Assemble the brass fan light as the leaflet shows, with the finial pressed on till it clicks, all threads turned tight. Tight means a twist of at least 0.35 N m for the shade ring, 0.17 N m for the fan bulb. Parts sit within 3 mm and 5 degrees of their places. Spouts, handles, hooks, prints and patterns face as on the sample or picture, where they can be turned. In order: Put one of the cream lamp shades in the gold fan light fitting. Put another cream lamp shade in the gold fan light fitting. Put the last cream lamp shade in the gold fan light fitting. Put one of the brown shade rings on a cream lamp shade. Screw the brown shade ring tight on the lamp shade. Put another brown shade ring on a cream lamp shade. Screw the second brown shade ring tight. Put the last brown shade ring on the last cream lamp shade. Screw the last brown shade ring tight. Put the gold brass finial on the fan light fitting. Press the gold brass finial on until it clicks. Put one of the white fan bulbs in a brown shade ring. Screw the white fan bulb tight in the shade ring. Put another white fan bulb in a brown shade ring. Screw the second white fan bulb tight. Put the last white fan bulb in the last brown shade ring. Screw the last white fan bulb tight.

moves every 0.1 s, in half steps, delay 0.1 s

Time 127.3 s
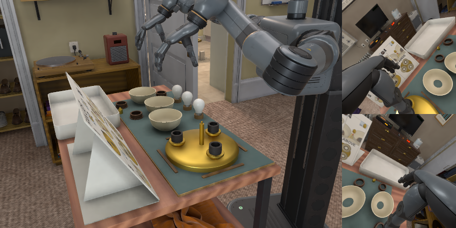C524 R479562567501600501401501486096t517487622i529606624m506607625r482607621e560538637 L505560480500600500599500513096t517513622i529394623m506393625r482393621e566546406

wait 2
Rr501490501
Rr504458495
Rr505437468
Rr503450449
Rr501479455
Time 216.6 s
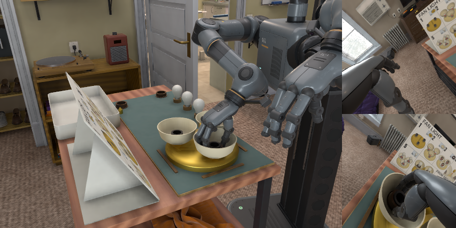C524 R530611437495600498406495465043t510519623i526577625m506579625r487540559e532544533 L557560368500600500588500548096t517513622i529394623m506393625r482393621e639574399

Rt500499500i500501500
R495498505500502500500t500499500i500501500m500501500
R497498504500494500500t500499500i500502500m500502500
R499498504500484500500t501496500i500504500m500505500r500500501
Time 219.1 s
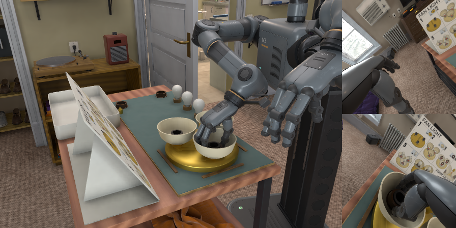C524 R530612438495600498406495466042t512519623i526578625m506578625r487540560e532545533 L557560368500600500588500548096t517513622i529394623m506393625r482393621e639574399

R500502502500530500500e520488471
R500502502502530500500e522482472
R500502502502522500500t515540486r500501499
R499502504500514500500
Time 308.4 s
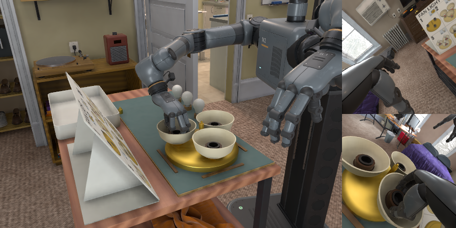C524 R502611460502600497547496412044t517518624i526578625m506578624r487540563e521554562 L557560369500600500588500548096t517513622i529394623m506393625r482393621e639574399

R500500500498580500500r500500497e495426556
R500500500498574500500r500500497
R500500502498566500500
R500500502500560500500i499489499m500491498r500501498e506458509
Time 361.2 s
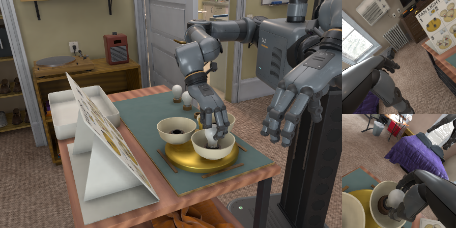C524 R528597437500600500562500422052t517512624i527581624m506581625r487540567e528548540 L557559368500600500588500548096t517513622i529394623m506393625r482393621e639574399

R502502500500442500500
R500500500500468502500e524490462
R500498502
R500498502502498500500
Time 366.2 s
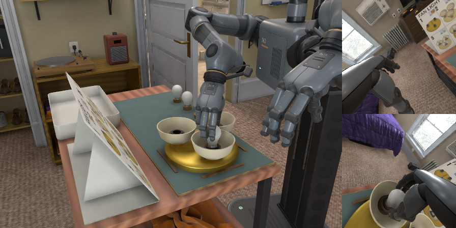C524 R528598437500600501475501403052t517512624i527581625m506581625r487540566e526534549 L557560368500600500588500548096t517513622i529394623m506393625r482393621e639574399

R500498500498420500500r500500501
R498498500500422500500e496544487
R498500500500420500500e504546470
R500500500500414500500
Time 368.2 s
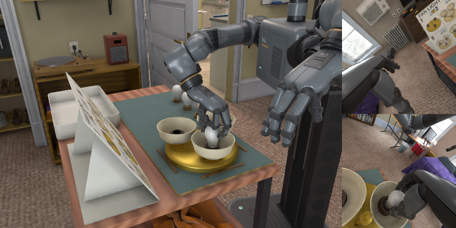C524 R528598437500600500579500439041t516517624i526575625m506575626r487540567e532551533 L557559368500600500588500548096t517513622i529394623m506393625r482393621e640574399

R496502501500544500500t502518496i500493498m500494497
R498500502500566500500m500493497r500500497e465484564
R500500502500584500500t501519496i499488498m500489497r500500497
R500500500500590500500t501518496r500500497e477466557
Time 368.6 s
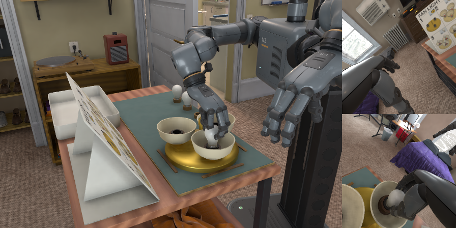C524 R528598437500600501544501410040t517519623i526576625m506575624r487541563e526548545 L557560368500600500588500548096t517513622i529394623m506393625r482393621e639574399

R498500500498586500500r500500497
R498500502498582500500r500500497e498444522
R498500502500584500500
R498500502500586500500r500501498
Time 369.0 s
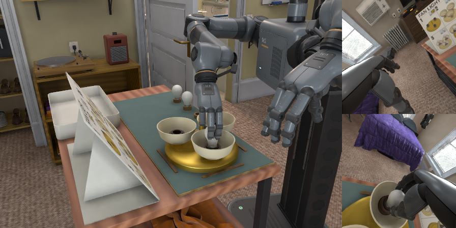C524 R528598437500600500483500401039t517519623i526575625m506575624r487541559e525538550 L557560368500600500588500548096t517513622i529394623m506393625r482393621e639574399

R498500502500590500500
R498500502500598498500e521480453
R498500500500606498500r500501499
R498500500500608500500
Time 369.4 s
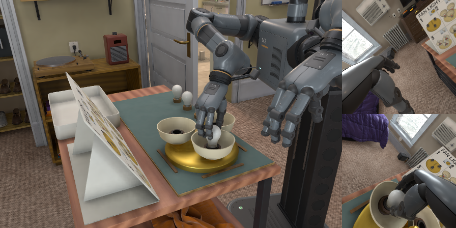C524 R528598437501600500423501436039t517519624i526575625m506574624r487542558e529535541 L557559368500600500588500548096t517513622i529394623m506393625r482393621e639574399

R498500502500596500500
R498500502500570500500e535498444
R498500502502542500500
R500500502502518500500
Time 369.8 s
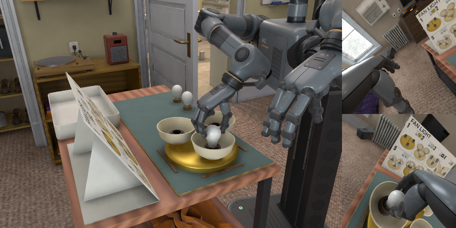C524 R528598436500600500401500485039t517518623i526574625m506573624r487542557e536535530 L557560368500600500588500548096t517513622i529394623m506393625r482393621e639574399

hold
hold
Rt501511498i500495499m500496499
R500500502500498500500t500501500i500499500m500499500
Rt500499500i500501500m500501500
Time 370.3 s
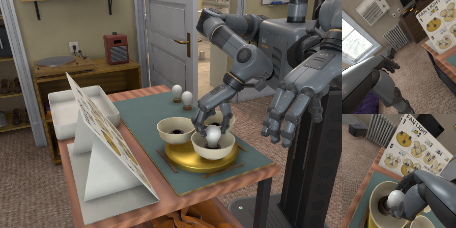C524 R528598436500600500401500487041t517517624i526575625m506574625r487542557e537535529 L557560368500600500588500548096t517513622i529394623m506393625r482393621e639574399

R500500502500496500500t500499500i500502500m500502500
R500500502500492500500t500499500i500502500m500502500
R500502502500484500500t500498500i500503500m500503500
R500502500500460500500t500496500i500505500m500505500r500499503
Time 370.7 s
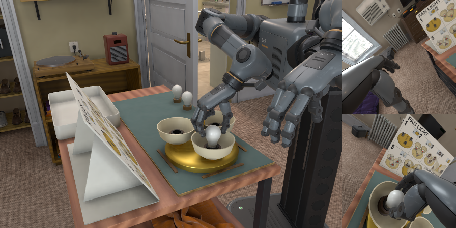C524 R528598437500600500402500481046t517514624i526577625m506576625r487542557e535535531 L557560368500600500588500548096t517513622i529394623m506393625r482393621e639574399

R500500500500436500500r500499505
R502498502498416500500t500499500i500502500m500503500r500499505e463498564
R502498502498404500500r500499505
R500500502500398500500r500499505
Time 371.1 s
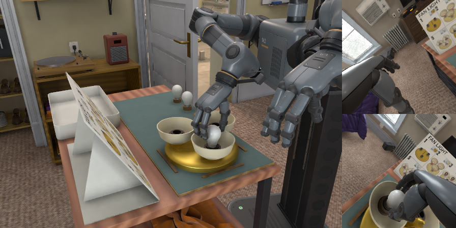C524 R528598437500600500428500430052t517512624i527581625m506581625r487541563e528535543 L557559368500600500588500548096t517513622i529394623m506393625r482393621e639574399

R500500500500398500500
R500500500498406498500e490496533
R500498500498414498500
R500496498498418500500
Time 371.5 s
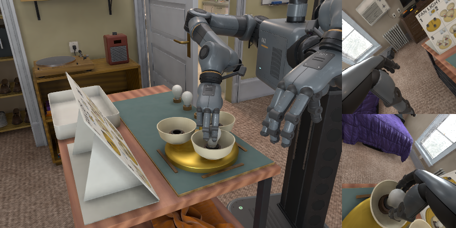C524 R528598437500600501490501401052t517512624i527581625m506581625r487540566e525536550 L557560368500600500588500548096t517513622i529394623m506393625r482393621e639574399

R500498498500418500500e499544484
R498500500500416500500
R498500500500410500500e517552446
R500500500500406500500 Le496502499
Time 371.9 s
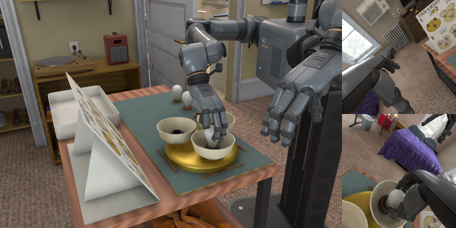C524 R528598437500600501550500413052t517512624i527581625m506581625r487540566e527547543 L557559368500600500588500548096t517513622i529394623m506393625r482393621e639574399

R502500500500420500500
R504502501500444500500e534500441 Le496506499
R502498500500472502500
hold
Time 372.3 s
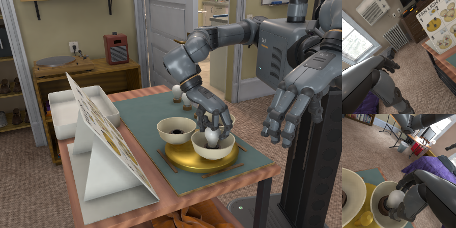C524 R528598436500600500582500442052t517512624i527581625m506581625r487540566e533549531 L557560368500600500588500548096t517513622i529394623m506393625r482393621e639574399

hold
hold
hold
hold
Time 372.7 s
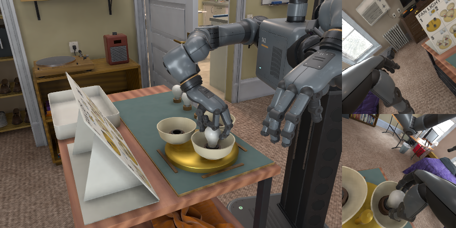C524 R528598437500600500582500442052t517512624i527581625m506581625r487540566e533549531 L557560368500600500588500548096t517513622i529394623m506393625r482393621e639574399

hold
Re500514500 Le500502500
Re500524502
R498500500t500506500i499494500m500494500
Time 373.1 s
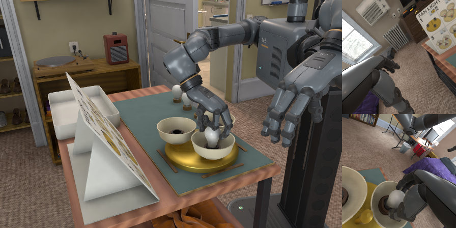C524 R528598437500600500582500442052t517512624i527581625m506581625r487540566e533551531 L557560368500600500588500548096t517513622i529394623m506393625r482393621e639575399

R498498500500504500500t500511500i499489500m500489500
R500498500500506500500t500512500i499488500m500488500
R500500502500508500500t500500499i500500499m500500499
R498502502500520500500t501507498i500498499m500499498r500500498
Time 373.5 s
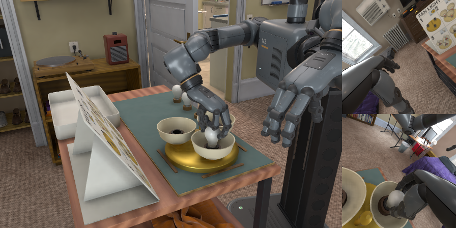C524 R528598437500600500580500439041t516517624i526575625m506575625r487540566e532552532 L557559368500600500588500548096t517513622i529394623m506393625r482393621e638575398

R496502501500538500500t502515497i500495498m500495497r500500497
R498500502500560500500t502517497i499492499m500493498r500500497
R500498500500578500500t501517497i499489498m500491498r500500497e468464569
R500500500498588500500m500490498r500500497
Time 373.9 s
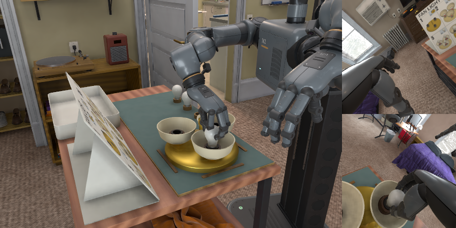C524 R528598437500600501549501413039t517519623i526576624m506575624r487540563e526549544 L557559368500600500588500548096t517513622i529394623m506393625r482393621e638575399

R500500500498586500500t501517497m500491498r500500497e488430542
R500500500498580500500r500500497e502420523
R500500500500580500500
R500500500500582498500r500501498
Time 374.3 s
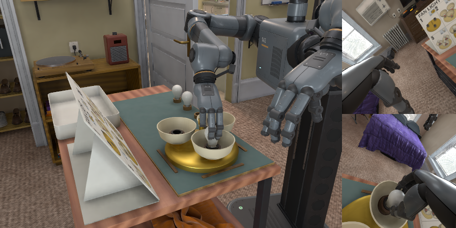C524 R528598437499600501489501401039t517519623i526575624m506574624r487540559e526534549 L557560368500600500588500548096t517513622i529394623m506393625r482393621e639574399

R498500500498584498500e514472482
R498500500498592500500
R498500500500602500500r500501498e529482447
R498500500500606500500
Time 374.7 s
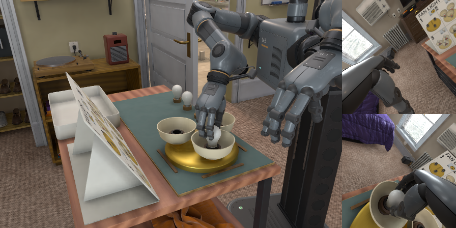C524 R528598437500600501430501429039t517519623i526575624m506574624r487542558e530529542 L557559368500600500588500548096t517513622i529394623m506393625r482393621e639575399

R498500500500604500500
R498500500500584500500e541500437
R498500500500558500500
R498500502500530500500
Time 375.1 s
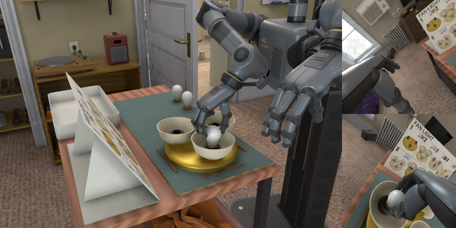C524 R528598437500600500402500483039t517518623i526574624m506574624r487542556e538529529 L557560368500600500588500548096t517513622i529394623m506393625r482393621e639575399

hold
R498500500500502500500
hold
hold
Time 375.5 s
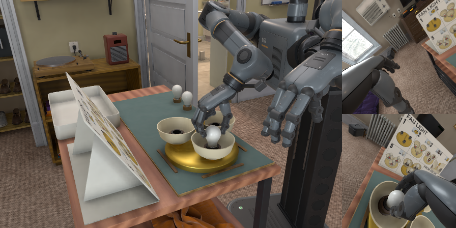C524 R528598437500600500401500488039t517518623i526574624m506574624r487542556e539529528 L557560368500600500588500548096t517513622i529394623m506393625r482393621e639575399

Rt501515497i500493499m500494498r500501500
R500500502500498500500t500506500i500497500m500498500
R500500502500496500500t500499500i500501500m500501500r500499500
Rt500499500i500501500m500501500r500499500
R500502500498492500500t500499500i500502500m500502500
R500502500498484500500t500498500i500502500m500503500
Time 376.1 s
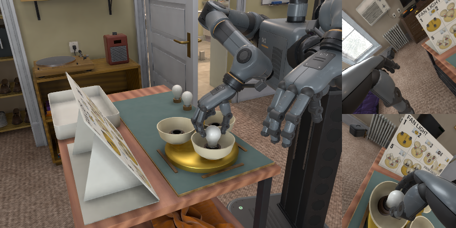C524 R528598437500600500401500486043t517516624i526576625m506575624r487542556e538529529 L557560368500600500588500548096t517513622i529394623m506393625r482393621e639575399

R500502500500460500500t500496500i500505500m500505500r500500501
R500500500500436500500t500496500r500499505
R500500502500416500500t500498500m500503500r500499505e463496564
R500500502500402500500r500499506
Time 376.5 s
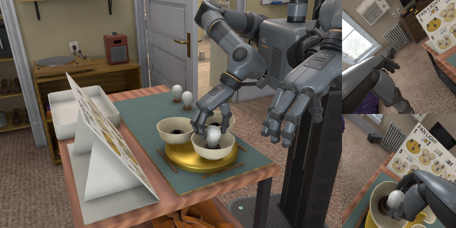C524 R528599436500600500412500452051t517512624i527580625m506580624r487541559e532528538 L557560368500600500588500548096t517513622i529394623m506393625r482393621e639575399

R502500502500398500500r500499505
R502498500498400500500r500500504e474514550
R500498500498408498500r500500503e488500530
R498498500498418500500t500501500
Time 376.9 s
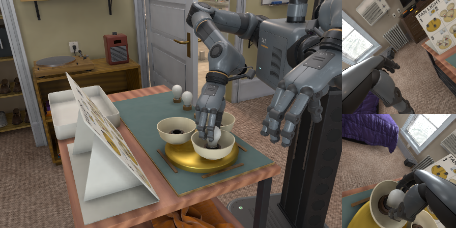C524 R528599437499600501466500406052t517512624i527581625m506581624r487540565e527530548 L556559368500600500588500548096t517513622i529394623m506393625r482393621e639575399

R500498500498422500500
R500498500500424500500e493544493
R498500500500424500500
R500498498500418500500
